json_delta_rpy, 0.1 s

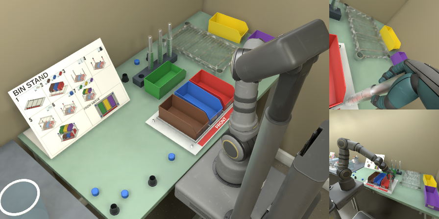R 270 -376 167, -2 2 -100, 57 -82 -3, 25, tips 13 21 104, 17 58 105, 3 59 105. Base. Camera -201 671 1146, 44 -51 -74, -75 -66 1

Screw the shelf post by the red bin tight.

{"arm": {"rotation": {"roll": 0.1, "pitch": -0.4, "yaw": 11.4}, "grip": 0.32}}
